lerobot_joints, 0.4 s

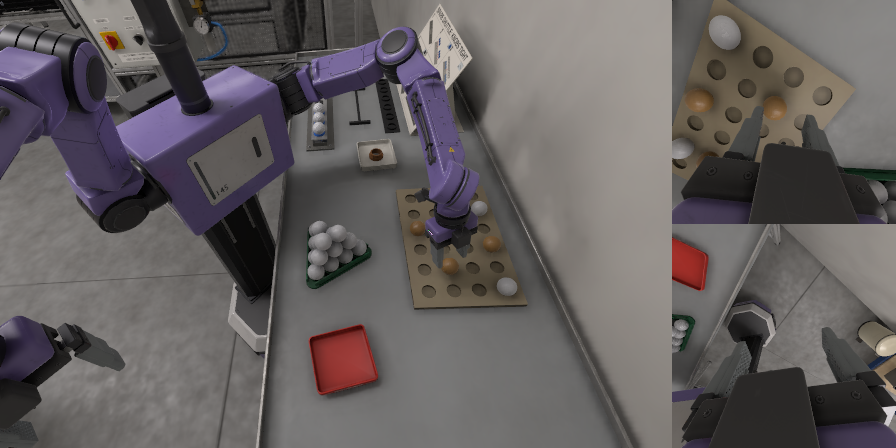R joints 166 -15 -45 96 52 -101 -14, 407 -421 1225, 0 0 -100, 0 -100 0, 94. L joints 117 32 53 85 -52 -75 38, 611 190 975, 20 0 -98, -45 -89 -9, 52. Torso joints 753. Base. Camera 704 -244 1623, -44 41 -80, 74 67 -7
{"right_j1.pos": 165.7, "right_j2.pos": -15.0, "right_j3.pos": -44.6, "right_j4.pos": 96.2, "right_j5.pos": 52.1, "right_j6.pos": -101.3, "right_j7.pos": -13.5, "right_grip.pos": 100, "left_j1.pos": 117.2, "left_j2.pos": 32.1, "left_j3.pos": 52.7, "left_j4.pos": 84.7, "left_j5.pos": -51.5, "left_j6.pos": -74.8, "left_j7.pos": 37.6, "left_grip.pos": 55, "t1.pos": 753.2, "forward.pos": 0.0, "left.pos": 0.0, "turn_left.pos": 0.0}

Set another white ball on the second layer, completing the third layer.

{"right_j1.pos": 165.7, "right_j2.pos": -14.9, "right_j3.pos": -44.6, "right_j4.pos": 96.2, "right_j5.pos": 52.1, "right_j6.pos": -101.3, "right_j7.pos": -13.5, "right_grip.pos": 100, "left_j1.pos": 107.3, "left_j2.pos": 24.3, "left_j3.pos": 52.2, "left_j4.pos": 57.8, "left_j5.pos": -48.3, "left_j6.pos": -69.2, "left_j7.pos": 37.8, "left_grip.pos": 55, "t1.pos": 753.4, "forward.pos": 0.3, "left.pos": 0.0, "turn_left.pos": 0.0}
